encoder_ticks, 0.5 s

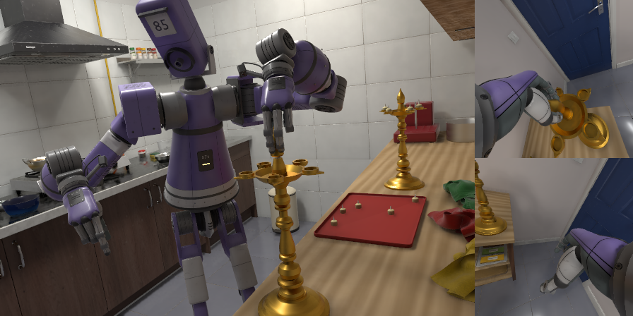R joints 5 46 25 126 61 -82 18, 381 -331 193, 0 26 -97, 100 0 0, 52, tips 15 1 125, 15 93 126, 6 43 74, -10 40 66. L joints 103 28 -63 91 68 -85 31, 555 41 378, -1 1 -100, -89 46 1, 25, tips 15 -26 124, 24 -66 126, 6 -65 125, -10 -40 62. Torso joints 502. Base. Camera 1231 -257 505, -94 29 -19, 32 94 -12
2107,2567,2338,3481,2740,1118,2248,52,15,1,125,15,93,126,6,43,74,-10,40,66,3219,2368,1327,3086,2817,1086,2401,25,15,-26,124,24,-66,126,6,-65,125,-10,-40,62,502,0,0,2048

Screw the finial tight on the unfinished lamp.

2106,2566,2339,3482,2740,1118,2248,52,15,1,125,15,92,126,6,44,74,-10,40,66,3221,2254,1419,2707,3164,977,1496,9,16,-39,121,23,-59,124,6,-58,122,-10,-42,56,502,0,0,2048
